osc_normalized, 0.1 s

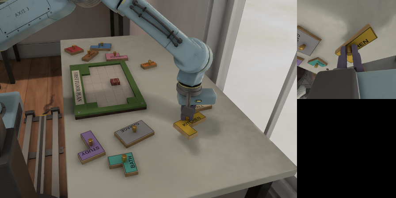R -130 -605 78, 0 -2 -100, -23 -97 2, 12. Base. Camera -656 -313 537, 78 -26 -57, -29 -96 4

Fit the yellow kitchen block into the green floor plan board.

[0.078, 0.023, 0.011, -0.004, 0.000, -0.127, 0.99, 0.000, 0.000, 0.000]
